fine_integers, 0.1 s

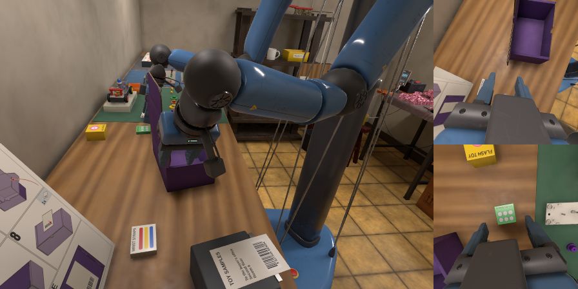R 539 -344 67, 25 -7 -97, -26 -97 0, 82. L 612 129 170, 2 -54 -84, -99 13 -10, 45. Base. Camera 773 532 441, -47 -74 -48, -86 50 7
53894,-34390,6678,30559,-3972,4043,8170,61223,12895,17004,17589,-20757,6209,4486,0,0,0

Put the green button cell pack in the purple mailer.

54744,-34634,3524,30553,-3970,4075,8170,61219,12896,17005,17587,-20755,6209,4486,-7,3,1
